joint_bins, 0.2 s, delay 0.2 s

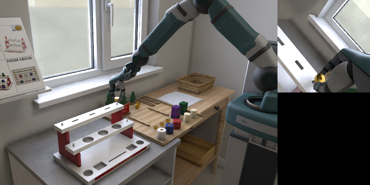R joints 79 41 98 4 0, 197 -608 1005, 0 0 -100, 19 -98 0, 11, tips 15 28 124, 15 63 126, 6 45 63. Torso joints 740. Base. Camera 935 196 1439, -70 -63 -35, -68 73 3

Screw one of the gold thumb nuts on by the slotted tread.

128 130 128 126 128 0 128 128 128 128 128 128 128 128 128 128 128 128 128
